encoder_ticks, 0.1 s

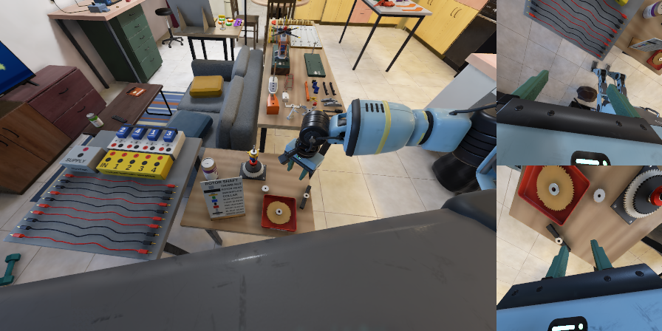R joints 107 48 -104 107 -101 73 -63, 463 -236 144, -1 0 -100, 83 56 -1, 43. L joints 43 118 7 117 126 -100 27, 309 430 510, 0 0 -100, 0 -100 0, 110. Torso joints 432. Base. Head -9 55. Camera 171 -12 652, 56 -9 -82, -16 -99 0
3260,2589,863,3263,904,2881,1336,43,2535,3389,2124,3378,3487,907,2357,110,432,0,0,2048,1941,2675

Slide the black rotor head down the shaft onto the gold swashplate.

3228,2651,824,3301,851,2830,1211,43,2535,3390,2124,3379,3487,907,2357,110,433,0,0,2048,1941,2674
